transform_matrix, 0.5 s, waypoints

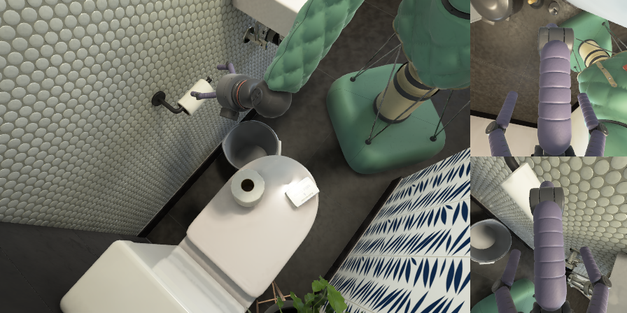R 80 -810 820, -61 -46 -64, -51 -39 77, 102. L 430 180 994, 0 0 -100, 0 -100 0, 102. Camera 493 -793 1460, -32 0 -95, 21 98 -7
right matrix: 0.604 -0.509 -0.613 0.080 -0.797 -0.388 -0.463 -0.810 -0.002 0.769 -0.640 0.820; gripper: 0.102
left matrix: 1.000 0.000 -0.002 0.430 0.000 -1.000 0.002 0.180 -0.002 -0.002 -1.000 0.994; gripper: 0.102

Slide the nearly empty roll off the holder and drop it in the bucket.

right matrix: 0.604 -0.509 -0.613 0.064 -0.797 -0.388 -0.463 -0.858 -0.002 0.768 -0.640 0.782
left matrix: 1.000 0.000 -0.001 0.430 0.000 -1.000 0.001 0.180 -0.001 -0.001 -1.000 0.994
